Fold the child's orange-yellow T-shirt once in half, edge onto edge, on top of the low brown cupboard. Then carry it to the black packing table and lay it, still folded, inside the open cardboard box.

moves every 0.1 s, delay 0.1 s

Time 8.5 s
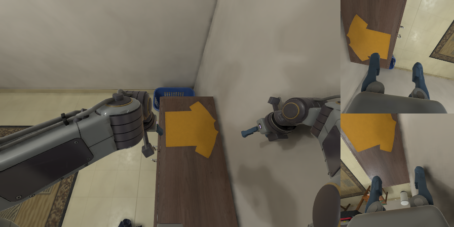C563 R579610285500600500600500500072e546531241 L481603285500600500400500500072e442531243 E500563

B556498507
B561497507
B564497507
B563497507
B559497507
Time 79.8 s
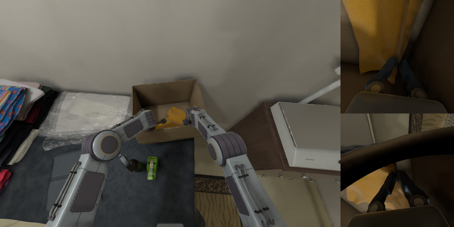C562 R529682316501600492514492401002e541590269 L472682308501600492514492401004e451590270 E500563

hold
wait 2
R500500500500500500534 L500500500500500500532
R500499500 L500499500
hold
R500498500 L500498500
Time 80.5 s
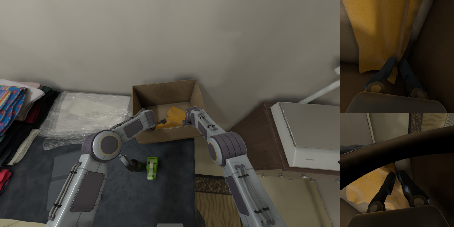C562 R529681316501600492514492401013e541590269 L472681308501600492514492401010e450589270 E500563

R500497500 L500497500
R500495500 L500495500
R500489501 L500489501
R500481501 L500481501
R500469502 L500469502
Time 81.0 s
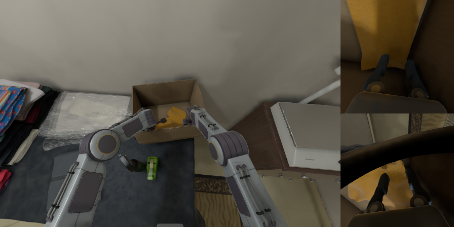C562 R529678317501600492514492401036e541586269 L473678308501600492514492401036e449586271 E500563

R499459503 L499458503
R499448504 L499448504
R499442505500500500500 L499442505500500500500
R499438506 L500439506501500500500
R499437507501500500500 L500437507
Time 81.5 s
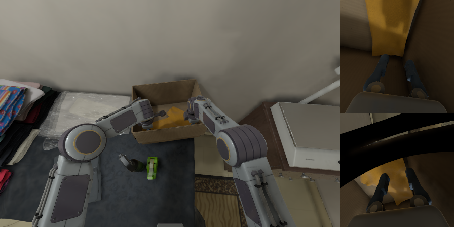C562 R529655318501600493514493401036e542569267 L472655310501600493514493401036e446571269 E500563

R499437508501500500500 L499437508501500500500
R499437508501500501500 L499437508501500501500
R499438508501500501500 L499438508502500501500
R500439508502500500500 L499440508
R499445507 L499446507501500500500
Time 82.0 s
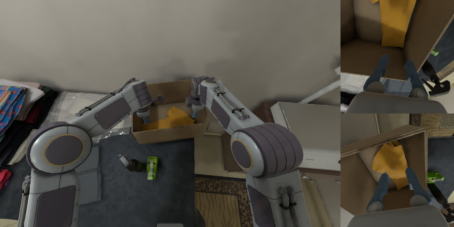C562 R529627322501600496514496401036e543555261 L472627314500600496514496401036e449556263 E500563

R499453506501500500500 L499453506501500500500
R499464505 L500463505
R500474504 L500473504
R500485502500500500500 L500485502
L500494501
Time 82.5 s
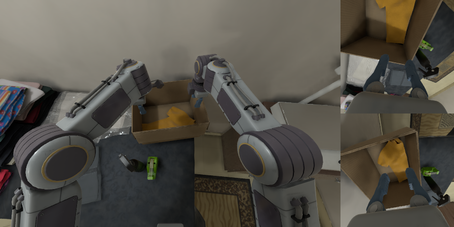C562 R528611324501600497514497401036e543552259 L471611316500600497514497401036e455551259 E500563

hold
hold
L500500500
hold
hold
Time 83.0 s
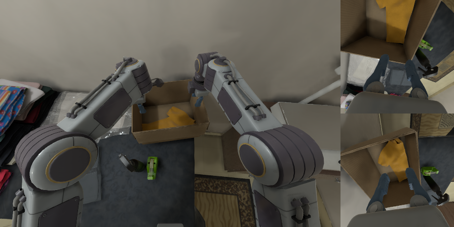C562 R528611324501600498514497401036e544552259 L472611316500600497514497401036e455551259 E500563

hold
hold
hold
hold
hold
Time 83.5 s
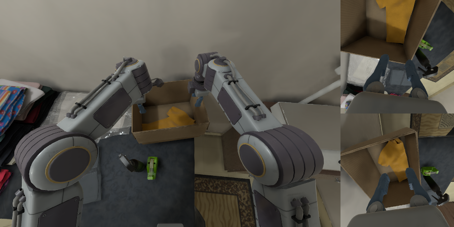C562 R528611324501600498514497401036e544552259 L472611316500600497514497401036e455551259 E500563

done
